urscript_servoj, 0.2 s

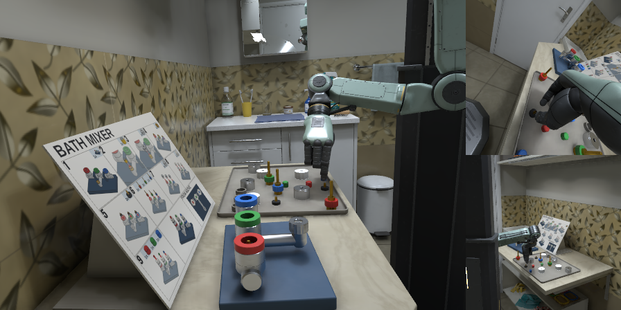R joints 77 -11 112 38 -102 -88, 258 -234 57, 0 0 -100, 94 33 0, 6, tips 19 38 148, 21 75 150, 8 53 90, -14 48 79. Torso joints 753. Base. Camera 1104 140 337, -75 -62 -23, -63 78 -7
servoj([1.3432, -0.1927, 1.9469, 0.6603, -1.7841, -1.5444])
rq_move(241)
set_thumb([0.019, 0.038, 0.148])
set_index([0.021, 0.075, 0.150])
set_middle([0.008, 0.053, 0.090])
set_ring([-0.014, 0.048, 0.079])
set_torso([0.753])
set_base([0.000, 0.000, 0.0000])

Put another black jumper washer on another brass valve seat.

servoj([1.3437, -0.1962, 1.9002, 0.6545, -1.7427, -1.5773])
rq_move(240)
set_thumb([0.019, 0.038, 0.149])
set_index([0.021, 0.074, 0.150])
set_middle([0.008, 0.053, 0.089])
set_ring([-0.014, 0.048, 0.080])
